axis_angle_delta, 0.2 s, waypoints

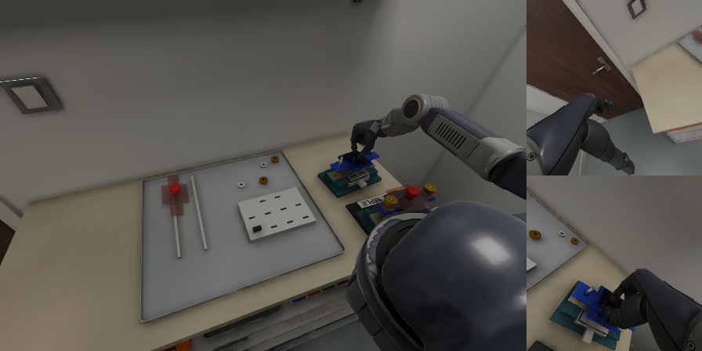R 419 -622 136, 3 -2 -100, 98 -19 4, 0, tips 16 36 124, 16 57 125, 7 45 63, -10 43 56, -22 41 51. L 368 450 346, 0 0 -100, -100 0 0, 96, tips 15 12 123, 21 -106 124, 4 -106 125, -13 -107 122, -28 -104 102. Base. Head -34 44. Camera 100 -47 606, 59 -41 -70, -57 -83 0

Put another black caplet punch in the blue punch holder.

right position: 0.0 0.0 -0.5; rotation: -0.40 -0.71 -0.58 0.3; gripper: 0.0; thumb: 0.1 1.0 -0.3; index: 0.1 -1.0 -0.4; ring: 0.0 0.0 0.0; little: 0.0 0.0 0.0
left position: 0.0 0.0 0.0; rotation: -0.06 -1.00 -0.02 0.1
base: 0.0 0.1 0.1
